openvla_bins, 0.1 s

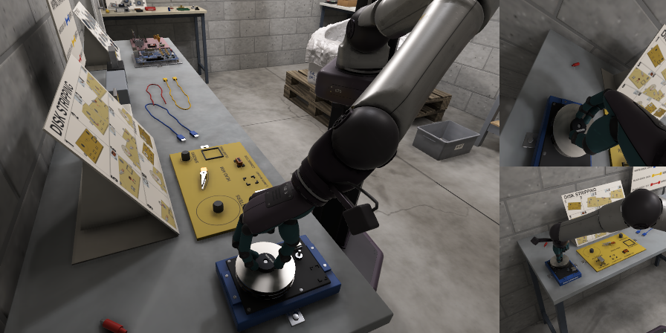R 25 145 466, -1 82 57, -100 0 -2, 22, tips 21 27 125, 24 65 125, 5 64 125, -9 40 58, -21 40 53. Base. Camera 451, 2 -83 -56

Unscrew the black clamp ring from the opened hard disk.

129 128 128 128 116 119 21 129 120 131 129 132 130 128 131 130 128 128 128 128 129 128 128 128 128
